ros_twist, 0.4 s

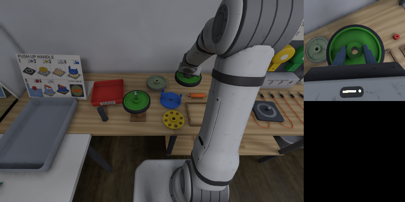R 628 -75 222, 58 -24 -78, -38 -93 0, 43. Base. Camera 0 149 742, 63 0 -78, -1 -100 0

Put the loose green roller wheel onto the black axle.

twist: {linear: {x: -0.100, y: 0.203, z: 0.060}, angular: {x: -0.01, y: 0.00, z: 0.30}}
gripper: {position: 0.034}
cmd_vel: {linear: {x: 0.000, y: 0.000}, angular: {z: 0.000}}
